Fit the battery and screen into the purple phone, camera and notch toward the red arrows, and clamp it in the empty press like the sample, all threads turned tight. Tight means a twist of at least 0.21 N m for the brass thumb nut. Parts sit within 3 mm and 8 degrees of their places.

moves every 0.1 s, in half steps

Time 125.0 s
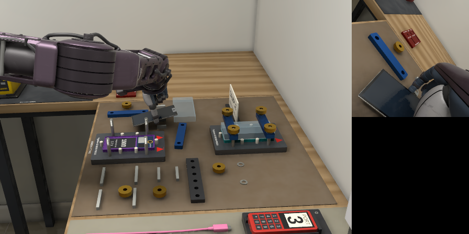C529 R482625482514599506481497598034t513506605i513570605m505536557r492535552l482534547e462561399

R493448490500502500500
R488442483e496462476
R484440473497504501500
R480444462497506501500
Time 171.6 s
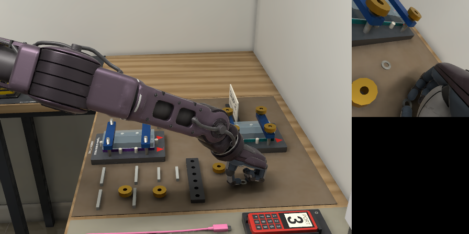C529 R532635421500600500592500540005t515525590i515549592m505537560r491533553l482533548e457560386

R495470502m500500497r500500498l501500498
R481462507r500500498
R464460516m500500497l500500498e485474466
R439462527e479476455
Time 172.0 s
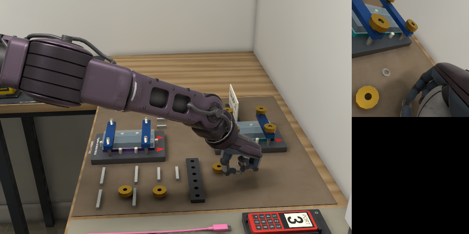C529 R528629423500600500592500539005t515525591i515549592m505537557r492533551l482533546e456556383

R419462537r500501499e471476449
R405464544e470478451
R397470545e473484459
R397474545
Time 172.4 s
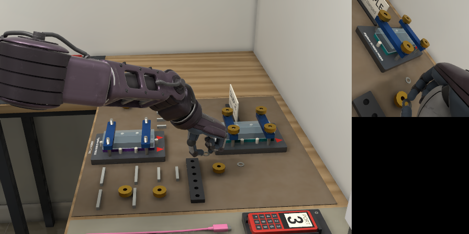C529 R511623430501600500592499539005t515525591i515549592m505537556r492534550l482533546e451552374

R397478545
R397478547499500502500r500501499l500501499
R397482545
R405486542
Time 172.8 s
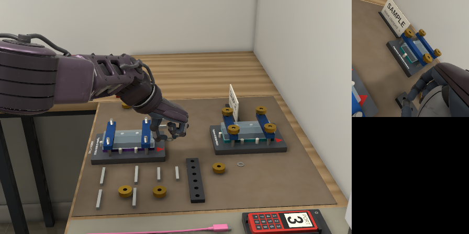C529 R491619439501600500592499539005t515525591i515549592m505537556r492535550l482534545e448552370

R417492536
R438500529
R458506520
R480508510
